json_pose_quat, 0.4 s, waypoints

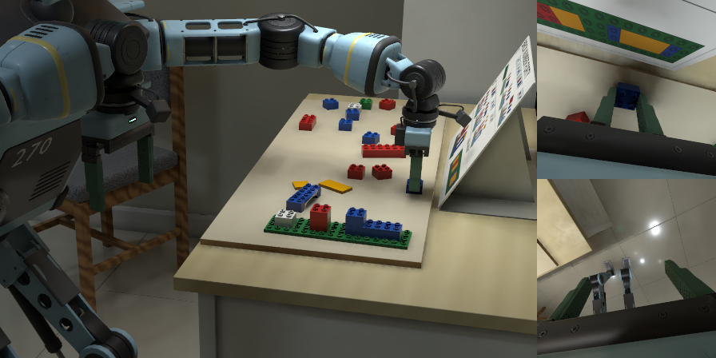R 393 -180 972, 0 0 -100, 0 -100 0, 110. L 654 433 813, 0 0 -100, 24 -97 0, 30. Base. Camera 1089 -1126 1436, -41 84 -36, 90 44 0
{"right": {"position": [0.393, -0.180, 0.972], "rotation": [0.000, -1.000, 0.000, 0.000], "gripper": 0.110}, "left": {"position": [0.654, 0.433, 0.813], "rotation": [0.002, 0.993, 0.122, -0.002], "gripper": 0.030}, "base": [0.000, 0.000, 0.000]}

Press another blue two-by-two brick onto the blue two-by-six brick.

{"left": {"position": [0.655, 0.426, 0.834], "rotation": [-0.004, 0.993, 0.118, 0.000], "gripper": 0.000}}
